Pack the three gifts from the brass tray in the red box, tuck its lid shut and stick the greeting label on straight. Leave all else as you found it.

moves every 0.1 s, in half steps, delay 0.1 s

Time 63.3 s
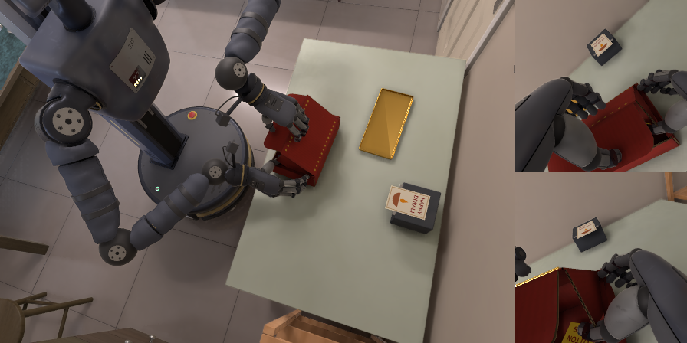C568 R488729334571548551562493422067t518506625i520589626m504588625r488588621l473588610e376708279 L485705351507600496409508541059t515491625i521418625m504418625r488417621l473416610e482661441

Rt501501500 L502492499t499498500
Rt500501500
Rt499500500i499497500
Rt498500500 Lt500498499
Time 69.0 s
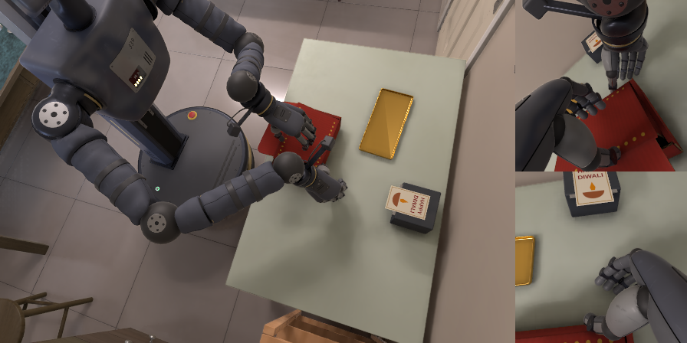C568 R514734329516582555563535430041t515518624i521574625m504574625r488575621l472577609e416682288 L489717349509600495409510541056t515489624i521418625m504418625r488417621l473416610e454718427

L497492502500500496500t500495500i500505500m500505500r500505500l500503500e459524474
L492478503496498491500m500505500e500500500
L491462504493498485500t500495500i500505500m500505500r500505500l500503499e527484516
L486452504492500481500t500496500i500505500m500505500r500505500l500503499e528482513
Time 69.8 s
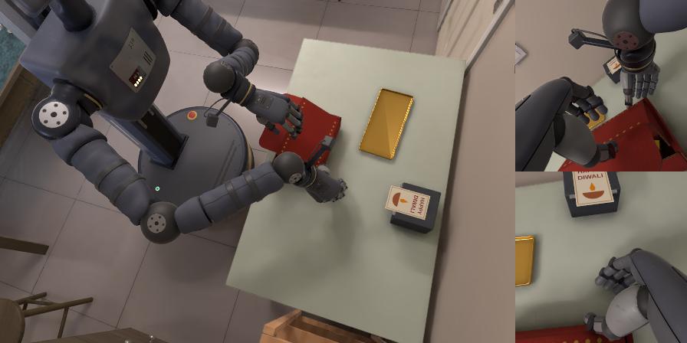C568 R514734329516582555563535430040t515519624i521574625m504574625r488575621l472577609e416682288 L484703350531594486414534538037t515480624i521428625m504429625r488428621l473425609e453719427

L461476513487500468500t500496500i500504500m500505500r500505500l500505500
L461482513487500468500t500496500i500504500m500505500r500505500l500505500
L459492514487500468500t500496500i500504500m500505500r500505500l500505500
L459504517485500469500t500495500i500504500m500505500r500505500l500505500
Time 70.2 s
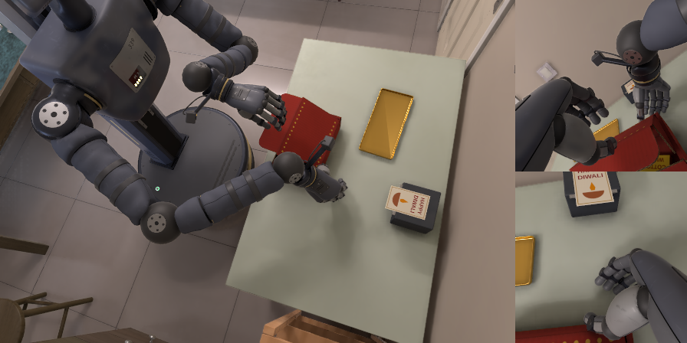C568 R514734329516582555563535430040t515519624i521574625m504574625r488575621l472577609e416682288 L475698353555580476427560532025t515475624i521434625m504436625r488435621l473432609e451723434

L456512517484500468500t500495500i500504500m500505500r500505500l500505500
L456516517485500467500t500495500i500504500m500505500r500505500l500505500e486518548
L459516514489500472500t500495500i500504500m500505500r500505500l500505500e490512540
L469514511491500479500t500495500i500504500m500505500r500505500l500505500
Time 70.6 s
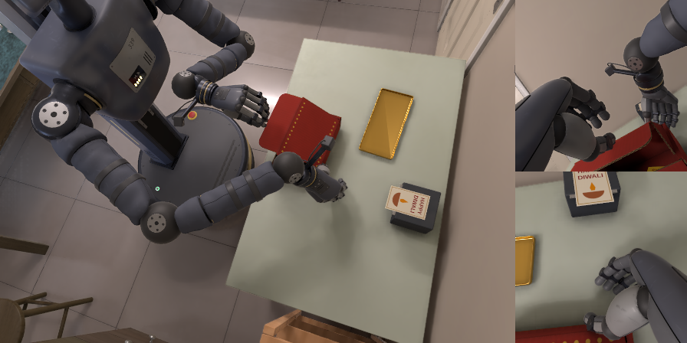C568 R514734329516582555563535430040t515519624i521574625m504574625r488575621l472577609e416682288 L468700356571564469442577526015t515469624i521438625m504442626r488441621l472438609e448726442

L483510506494500487500t500495500i500504500m500505500r500505500l500505500
Lt500495500i500505500m500505500r500505500l500505500
Lt500495500i500505500r500504500l500505500
L500500500t499495500i500505500l500504500
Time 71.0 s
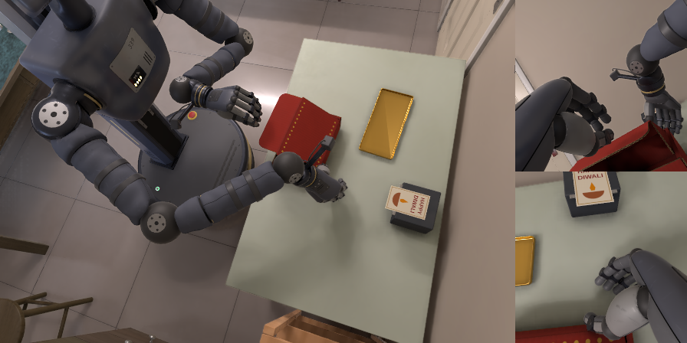C568 R514734329516582555563535430040t515519624i521574625m504574625r488575621l472577609e416682288 L465701357575557467448582523003t516463625i521443625m504448626r488447622l472444609e447728446

Lt499495500i500505500
L500508500499500498500t500494498i500503499m500502499
L500520500497500495500t502479491i499511495m500506497
L498536501496500491500t505468483i498517492m501509495
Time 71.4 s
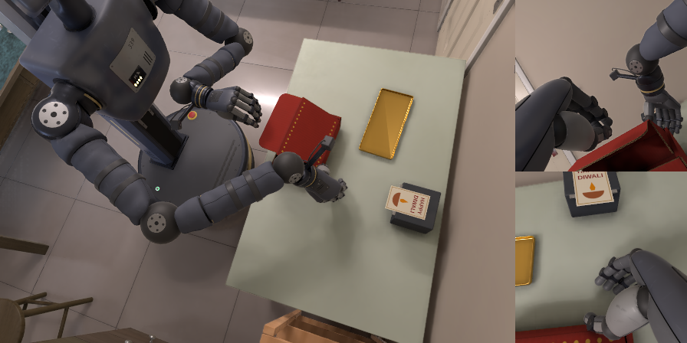C568 R514734329516582555563535430040t515519624i521574625m504574625r488575621l472577609e416682288 L465702357576556466449583522000t515458624i521448625m504450625r488449622l472447609e447728446

L497548499497502488500t503478490i498513495m501506497
L505540497495502489500t502489495i498508497m500503498e501500523
L515524493496500493500t501499499i499503499m499501500e508494512
L521512491497500495500t500502500i501502499m499500500e509494503
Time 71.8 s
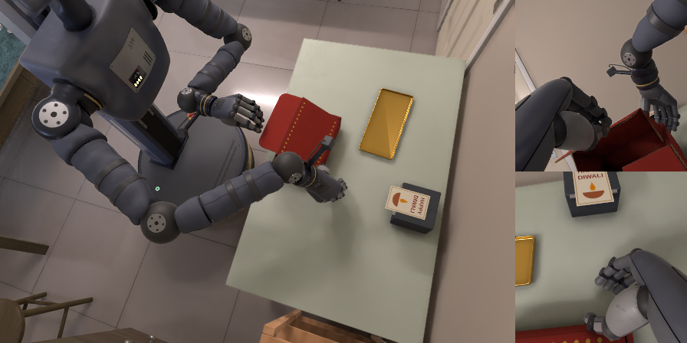C568 R514734329516582555563535430040t515519624i521574625m504574625r488575621l472577609e416682288 L465710357580548464456587520000t514454623i521447626m504450625r488449622l472447609e445729452

L519512492498500494500t500501500
L519516492497500492500i500501500
L521518491497500492500
Rt498497500 L519520492497500492500
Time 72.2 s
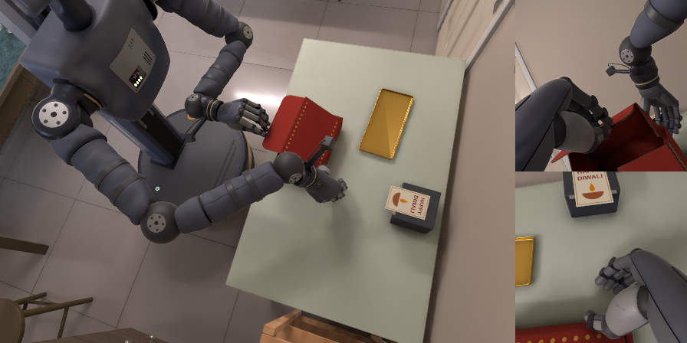C568 R514734328516582555562535430038t516522624i521574625m504574625r488575621l472577609e416682288 L469713355582544463460590518000t515457623i522447626m504452624r488449622l472447609e447728453

Rt498496500 L517518494496500493500t500499499
L513512494
Rt497494500
Rt497493501 Li499502499
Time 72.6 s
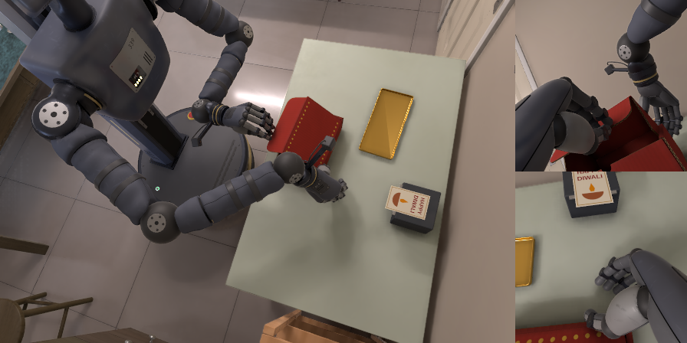C568 R514734328516582555562535430037t517523624i521574625m504574625r488575621l472577609e416682288 L471716354584540462464592516000t515458623i522447626m504453623r488449622l472447609e447728453

hold
Rt496493501
Rt496493500 L508508497497500492500
Rt496493500 L515518493492500481500
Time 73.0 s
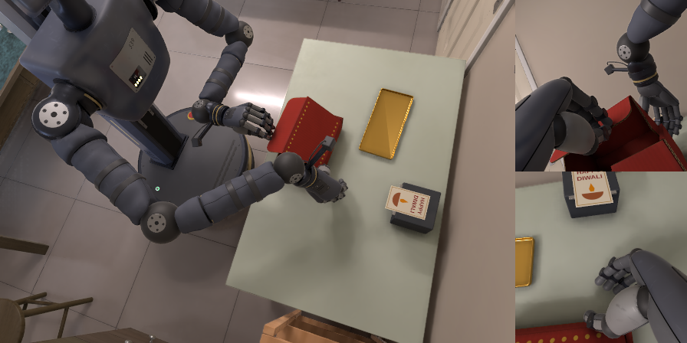C568 R515734328516582555562535430038t516521625i521574625m504574625r488575621l472577609e416682288 L472716354584539462464592516000t515458623i521448625m504453623r488449622l472447609e447728453

Rt496492500 L521524491489500476500
L522522490488500474500
Rt496492500 L524520489491500479500
Rt496492500 L526516488493500485500
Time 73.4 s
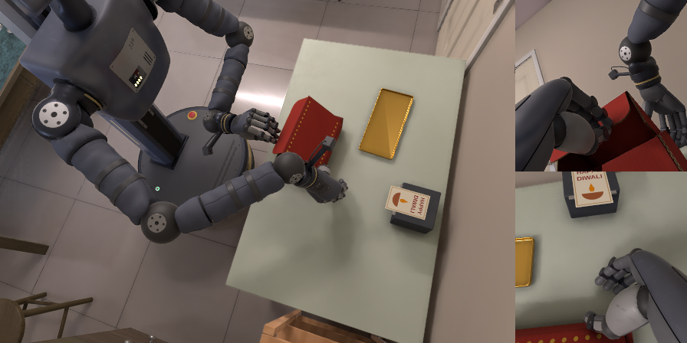C568 R515734328516582555562535430039t515520624i521574625m504574625r488575621l472577609e416682288 L475720352589521460481598509000t515458623i521448625m504452623r488449622l472447609e447728453

L524510489e512492485
L521506491
L509500496502500503500
L492490503504500509500
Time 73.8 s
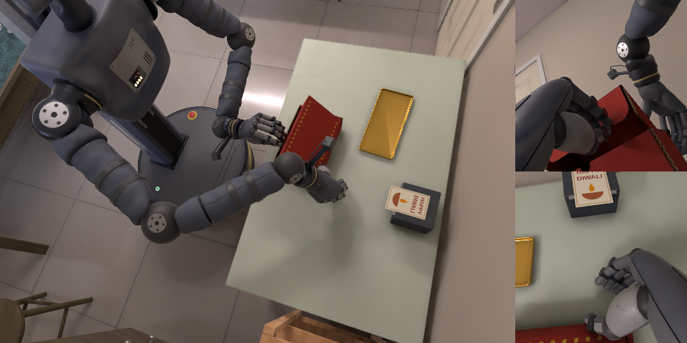C568 R515734328516582555562535430041t514519624i521574625m504574625r488575621l472577609e416682288 L480722350590516459485599507000t515458623i521448625m504451624r488449622l472447609e449727450

L479478509508498516500
L473466513510498522500
Rt499496500 L473458513512500526500i500502499m500499501
Rt500498500 L477456512512500530500t501497499i500503499
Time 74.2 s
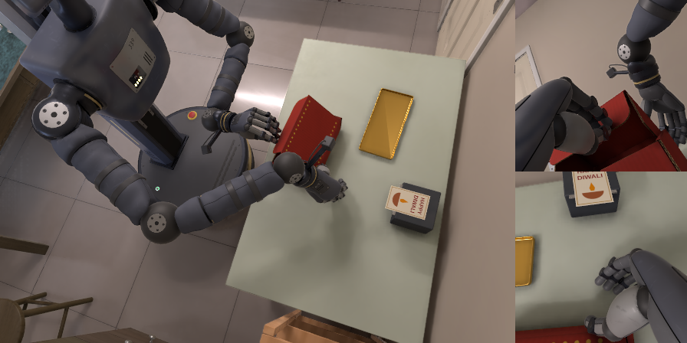C568 R514734328516582555562535430043t513516624i521574625m504574625r488575621l472577609e416682288 L475717352587531461472595512000t514458623i521448625m503451625r488449622l472447609e448727453

L484460508513500532500t503480492i499512495m501505498e501498490
Rt501499500 L492468505513500532500t505470485i498517492m501510495r500504500l500502500
Rt501500500 L499474503515500531500t504474487i498515493m501509496l500504500
Rt502501500 L506480501515500531500t504480491i498513494m501507497
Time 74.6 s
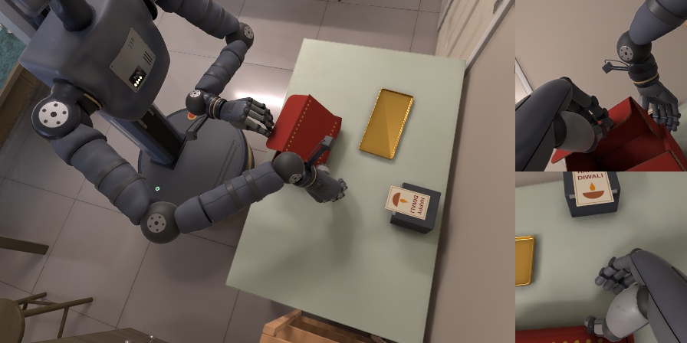C568 R514734329516582555563535430044t513516624i521574625m504574625r488575621l472577609e416682288 L472710354575557466448582523000t514451621i522448625m502453624r488452622l472449609e447727450

L508482497513500532500t503490495i498507496m502501498r499496501l499497501
Rt501502500 L514484496513500532500t502511502i500490501m500485502r499485502l497485502e514490462
Rt501503500 L518486495513500532500t501532504i499476501m499469503r498469501l499472501e517484460
L522488493515500533500t500536504i500479500m499472502r500475500l501473499
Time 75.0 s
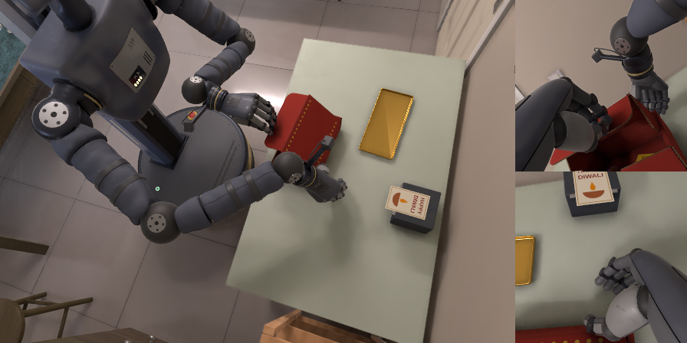C568 R514734329516582555563535430042t515518624i521574625m504574625r488575621l472577609e416682288 L474707354559576473430565531009t515461623i522437626m503438626r486436624l469435611e450725442

L526490493516500532500t500532501i499481499m501485499r502487498
Rt500501500 L526490493515500531500t500516499m502491498r502492498l502491498
L526490493513500532500t500505500
L526490493513500532500t500499500
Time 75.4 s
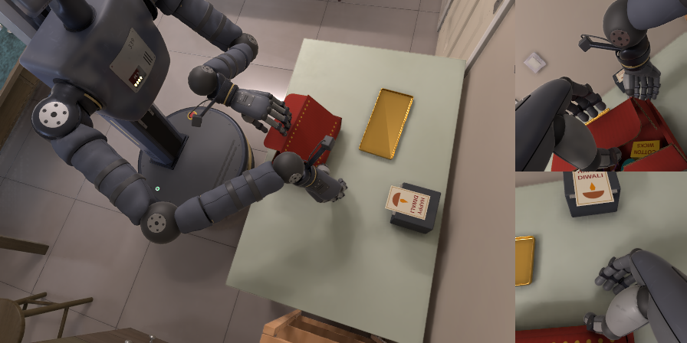C568 R514734329516582555563535430040t515519624i521574625m504574625r488575621l472577609e416682288 L478706353541589482419545537056t515491624i521419625m504420625r488420622l472417609e452723435

L523490492513500527500
L520492494511500524500
L512496497507500515500
hold
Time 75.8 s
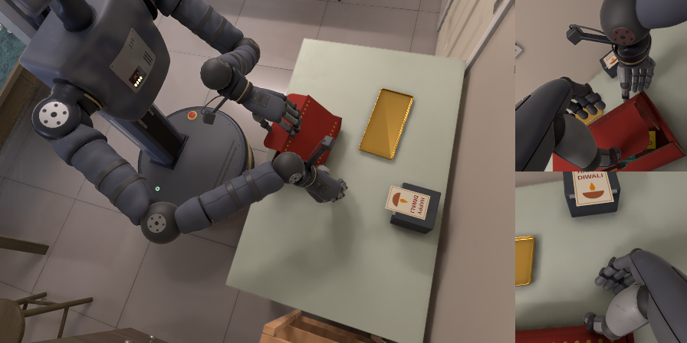C568 R514734329516582555563535430040t515519624i521574625m504574625r488575621l472577609e416682288 L482704352522597490412525540056t515489624i521418625m504418625r488418621l472416609e454718427

L500500500500500500500
hold
hold
L504504500502500506500e514488503
L508508497507500515500e525476503
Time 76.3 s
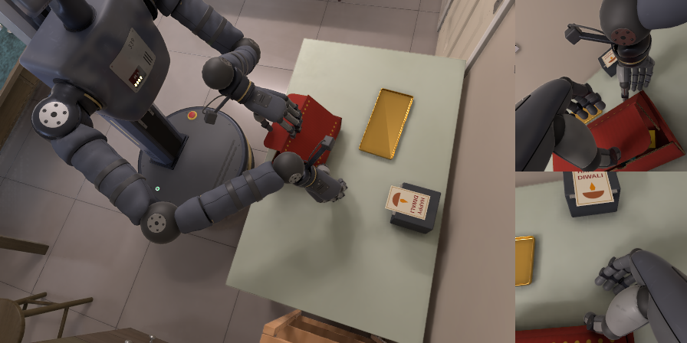C568 R514734329516582555563535430040t515519624i521574625m504574625r488575621l472577609e416682288 L482704351521597490411523540056t515489624i521418625m504418625r488418621l472416609e455717426

L511510498510502520500e527470501
L511512498509502521500e525470503
L509516496504502514500e525478513
L508524497e520486520
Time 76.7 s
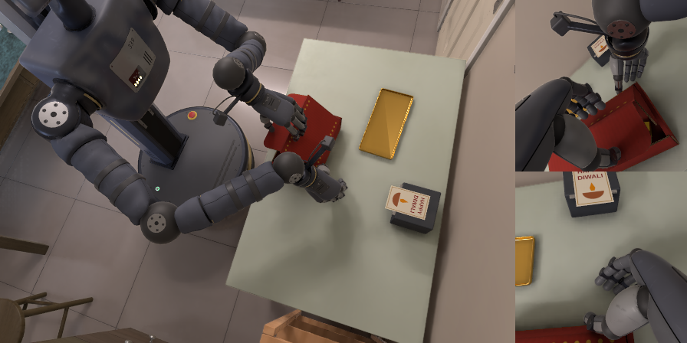C568 R514734329516582555563535430040t515519624i521574625m504574625r488575621l472577609e416682288 L484707351508600496410509542057t515489624i521418625m504418625r488418621l472416609e460712426

L509526496t500499500e514492522
L511526495e509494518
L509518496500500500500e507496510
hold
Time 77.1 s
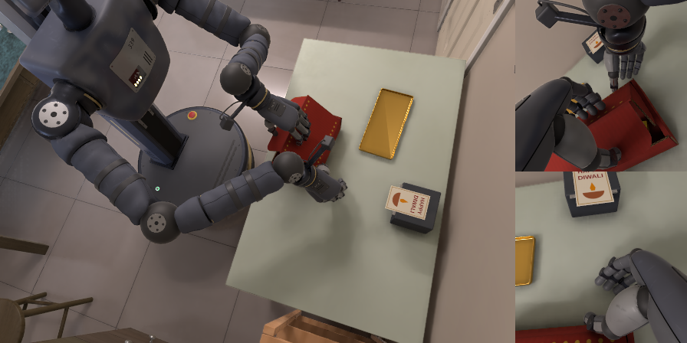C568 R514734329516582555563535430040t515519624i521574625m504574625r488575621l472577609e416682288 L486712350507600496410507543058t515490624i521418625m504418625r488418621l472416609e463709430

Lt500497500
R500500500
Lt499496500i501500500
L503506498
L508508497499498498500t499495500e506492506
L509510496e511488510
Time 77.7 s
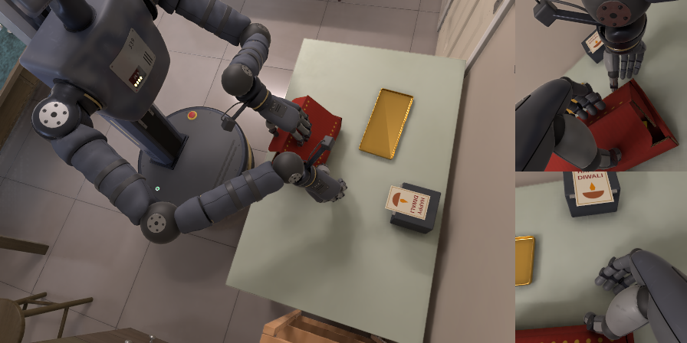C568 R514734329516582555563535430040t515519624i521574625m504574625r488575621l472577609e416682288 L486713350507600496410508542058t515490624i521418625m504418625r488418621l472416609e464709431

L509510496e511486510
L507512496t500494500e508490509
L505512497499500498500i499500500m499501500e509492511
L508514497e508494512
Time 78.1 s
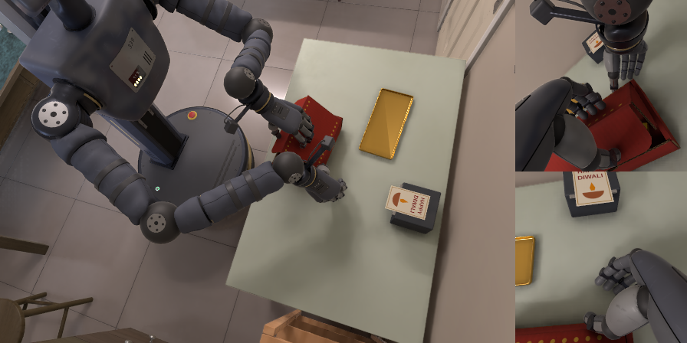C568 R514734329516582555563535430040t515520624i521574625m504574625r488575621l472577609e416682288 L488714349508600496409509542058t514490624i522418625m504417625r488418621l472416609e466706433

L508518497499500498500t501493500m500502501e508492512
Rt499499500 L508516497
hold
Lt501492500
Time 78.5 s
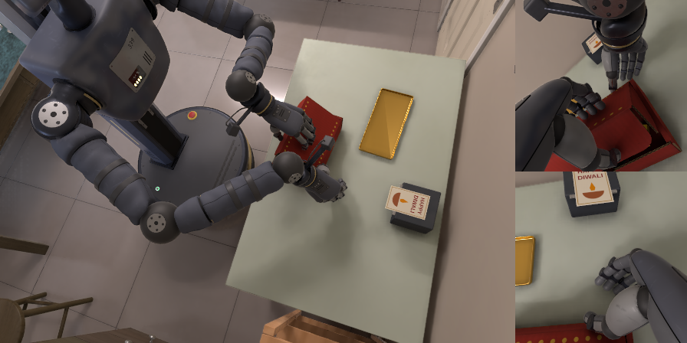C568 R514734329516582555563535430039t515520624i521574625m504574625r488575621l472577609e416682288 L489716349509599495410511542058t515491624i521418625m504417625r488418621l472416609e468705435

Lt501491500
Rt499498500 L502504499501500502500i500501501
Lt501491500
L502506499m500503500
